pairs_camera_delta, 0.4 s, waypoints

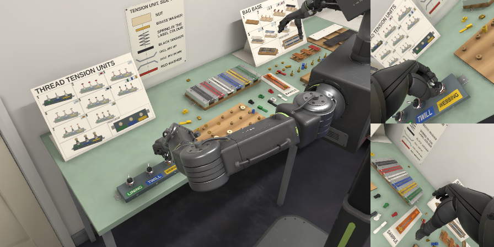R 446 -381 1394, 4 76 65, -72 -43 54, 81, tips 13 -10 103, 18 89 104, 3 90 105, -11 90 102, -24 88 86. L -64 119 1194, 4 75 65, 63 49 -60, 12, tips 12 -27 105, 20 -53 105, 5 -52 105, -8 -34 51, -18 -34 46. Base. Camera 933, -4 -76 -65

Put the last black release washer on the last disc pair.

R: position x=+0 y=+0 z=+0 rotation rx=-0.1 ry=+0.0 rz=+0.0 | L: position x=+0 y=+4 z=+2 grip=-12 thumb thumb_x=+1 thumb_y=-7 thumb_z=-1 index index_x=-1 index_y=+4 index_z=-1 middle middle_x=+0 middle_y=+2 middle_z=+0 ring ring_x=+0 ring_y=+0 ring_z=+1 little little_x=+0 little_y=+1 little_z=+1 | base forward=+0 left=+0 turn_left=+0.0
